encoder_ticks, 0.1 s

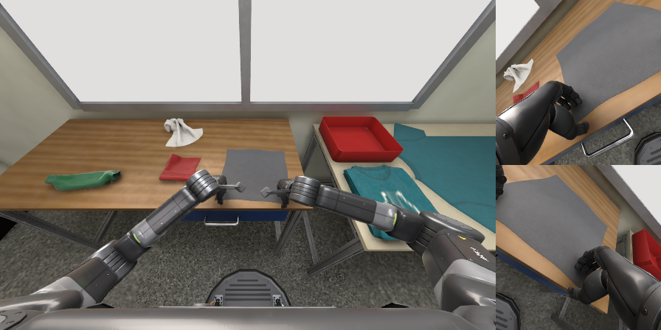R joints 44 43 -71 119 24 -81 70, 398 -136 857, -8 0 -100, 100 3 -8, 40, tips 15 20 124, 21 74 125, 4 74 125, -13 75 122, -27 77 109. L joints 25 25 -45 114 13 -90 47, 415 103 858, -9 0 -100, -100 4 9, 40, tips 15 -20 124, 21 -75 125, 4 -75 125, -12 -75 122, -28 -77 109. Torso joints 356. Base. Head 0 49. Camera 72 -1 1445, 66 0 -76, 0 -100 0
2544,2536,1244,3406,2324,1128,2840,40,15,20,124,21,74,125,4,74,125,-13,75,122,-27,77,109,2330,2333,1538,3350,2192,1026,2588,40,15,-20,124,21,-75,125,4,-75,125,-12,-75,122,-28,-77,109,356,0,0,2048,2047,2601

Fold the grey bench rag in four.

2542,2536,1243,3406,2323,1128,2840,40,15,19,124,21,74,125,4,75,125,-13,75,122,-27,77,109,2328,2334,1538,3351,2193,1027,2589,40,15,-19,124,21,-75,125,3,-75,125,-12,-75,122,-28,-77,109,355,0,0,2048,2047,2601
